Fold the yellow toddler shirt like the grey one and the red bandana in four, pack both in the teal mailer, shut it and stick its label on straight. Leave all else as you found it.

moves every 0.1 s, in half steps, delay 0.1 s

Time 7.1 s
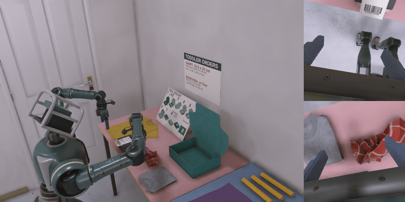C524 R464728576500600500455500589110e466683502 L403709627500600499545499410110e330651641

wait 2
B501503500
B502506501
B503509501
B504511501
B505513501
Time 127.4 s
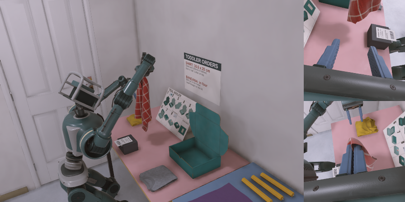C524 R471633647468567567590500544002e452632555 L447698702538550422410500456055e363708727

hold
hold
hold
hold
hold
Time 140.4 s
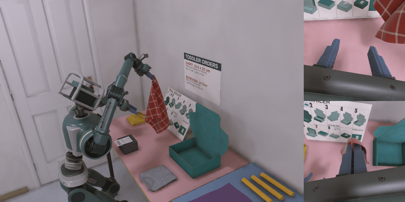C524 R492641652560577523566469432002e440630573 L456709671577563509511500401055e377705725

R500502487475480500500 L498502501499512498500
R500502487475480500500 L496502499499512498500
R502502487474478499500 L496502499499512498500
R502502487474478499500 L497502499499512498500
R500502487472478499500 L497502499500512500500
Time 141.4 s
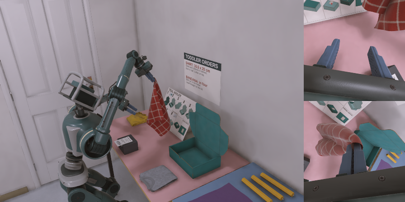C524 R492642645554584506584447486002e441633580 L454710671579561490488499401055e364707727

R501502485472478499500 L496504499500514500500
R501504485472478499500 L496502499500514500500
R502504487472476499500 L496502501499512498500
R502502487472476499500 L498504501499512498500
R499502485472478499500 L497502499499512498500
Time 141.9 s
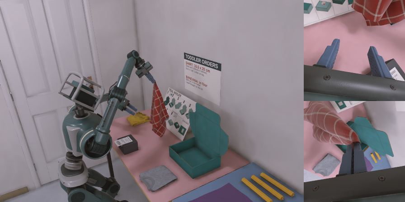C524 R493643641554584496583447519002e441634582 L453710671577560480476499403055e358707728

R499502485472478499500 L497502499499512498500
R501502485472478499500 L496502499500512500500
R502502487472478499500 L496502499500512500500
R502502487472478499500 L497502499499512498500
R502502487474478499500 L498504501499512498500
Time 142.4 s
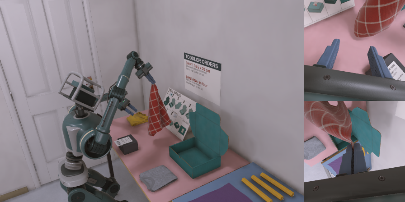C524 R493643637557581486575456549002e440634582 L452711671575559471465499406055e354707728

R501502485474478499500 L496502501500512500500
R501502485475478500500 L496502499500512500500
R500502487475480500500 L497502499499512498500
R500500489477480500500 L498502501499510498500
R500500489477480500500 L497502499499510498500
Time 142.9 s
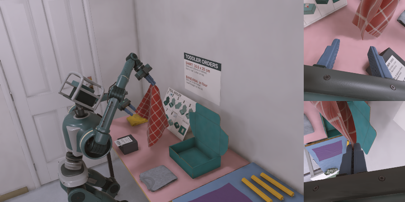C524 R493644634560577479564469570002e440633579 L451712671573558464456499410055e351707727

R500502487477480500500e493490487 L497502499500510500500
R500502489477482500500 L496502501500510500500
R500502489478482499500 L496502501500510500500
R500502489480484498500 L497502499500510500500
R500502489481484500500 L499502498499510498500
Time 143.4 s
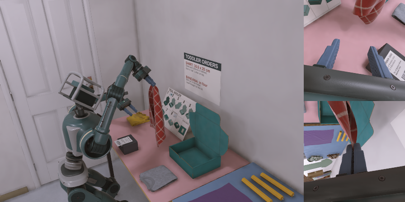C524 R493644630565572475550485586002e440631576 L451712671569558457447499415055e350707727

R501502491481484500500 L498502501499508498500
R501500491483484500500 L498502501500508500500
R499500492485486499500 L497502499500508500500
R501500496489492500500
hold
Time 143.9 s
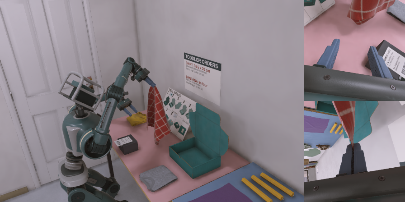C524 R494645628569567473537500593002e440629573 L450713671566557451441499419055e349708727

R500500500
hold
hold
hold
hold
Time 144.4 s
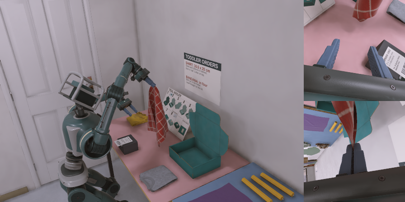C524 R494645628569567472537500593002e440629573 L450713671566557451441499419055e349708727

hold
hold
hold
hold
hold
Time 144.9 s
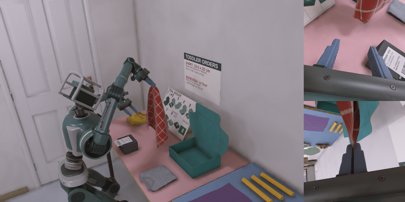C524 R494645628569567472537500593002e440629573 L450713671566557451441499419055e349707727

hold
hold
hold
hold
hold
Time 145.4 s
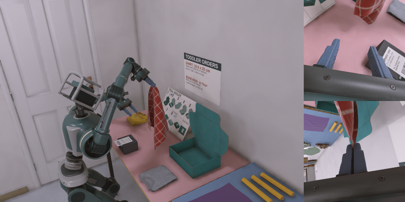C524 R494645628569567472537500593002e440629573 L450713671566557451441499419055e349707727

hold
hold
hold
hold
hold
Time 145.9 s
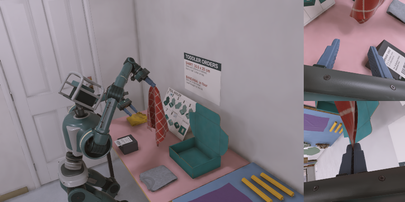C524 R494645628569567472537500593002e440629573 L450713671566557451441499419055e349707727

hold
hold
hold
hold
hold
